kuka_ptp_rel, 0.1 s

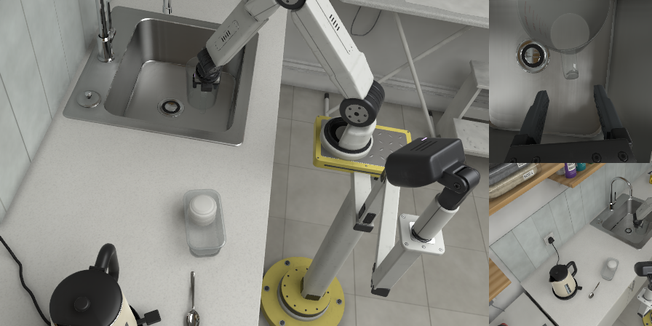R joints 20 41 112 -63 26 -63, 511 -224 921, 8 -45 -89, -98 -18 0, 52. Camera 404 868 1941, -3 -62 -78, -99 -11 13

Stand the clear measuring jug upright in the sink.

PTP_REL {A1 -0.22, A2 -1.95, A3 0.47, A4 2.43, A5 0.89, A6 -2.53}
